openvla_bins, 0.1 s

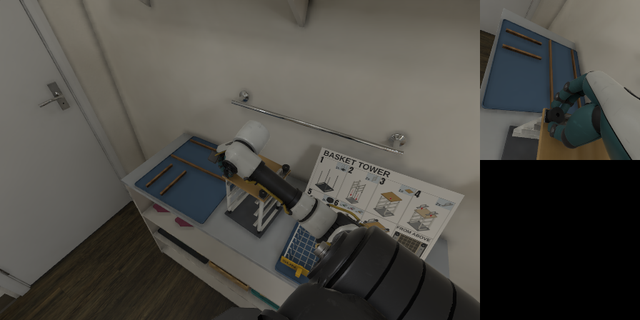R -41 35 739, 0 73 68, -56 -57 60, 18, tips 15 30 124, 24 63 125, 6 63 124, -10 40 60, -21 40 54. Base. Head -43 43. Camera 786, 0 -73 -68

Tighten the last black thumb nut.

128 128 128 128 133 131 10 127 123 129 129 130 128 128 130 128 128 128 130 128 127 129 128 128 128 128 128
